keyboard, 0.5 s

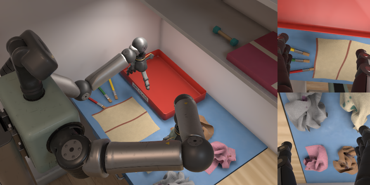R 175 1172 759, 0 100 0, -59 0 81, 126, tips 0 -75 145, 23 74 147, 0 74 147, -23 74 147. L 9 1204 1239, 0 100 0, 59 0 -81, 126, tips 0 76 145, 23 -74 147, 0 -74 147, -23 -74 147. Base. Camera 1349, 0 73 69, 100 -1 0

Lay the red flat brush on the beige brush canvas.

R> a1 w1 L> a11 f3 s2 e4 x4 thumb 0 -6 0 index 0 6 0 middle 0 6 0 ring 0 6 0
